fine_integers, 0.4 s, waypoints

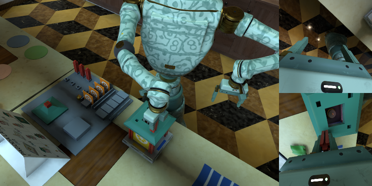R 580 -12 234, 0 1 -100, -91 41 0, 22. L 348 296 218, -1 -1 -100, 0 -100 1, 110. Base. Camera 1108 12 1009, -66 -12 -74, -23 97 5
57973,-1248,23402,-17024,26370,83,2170,34789,29634,21794,31335,11,-133,11000,0,0,0

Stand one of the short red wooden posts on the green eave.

57977,-1283,22437,-17027,26363,83,0,34805,29629,21787,31336,9,-134,11000,-4,1,0
